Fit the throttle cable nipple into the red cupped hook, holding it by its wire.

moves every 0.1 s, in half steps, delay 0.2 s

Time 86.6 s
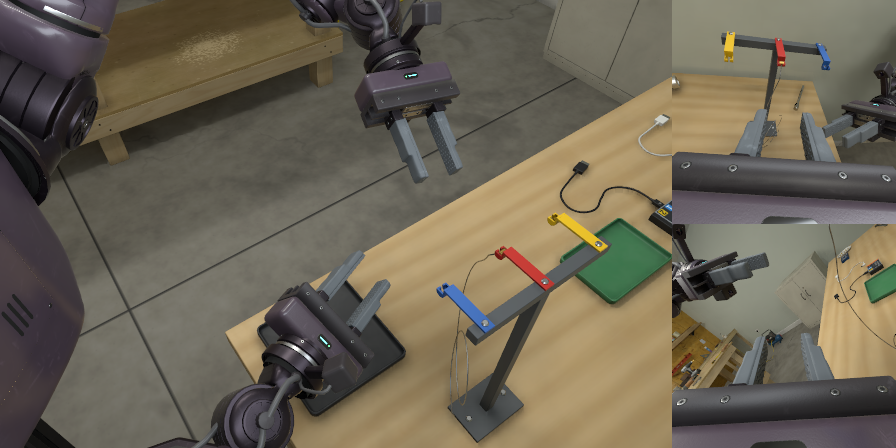C549 R507628345555502583565562455036e467602215 L527608363532545417410488459036e463520393

done
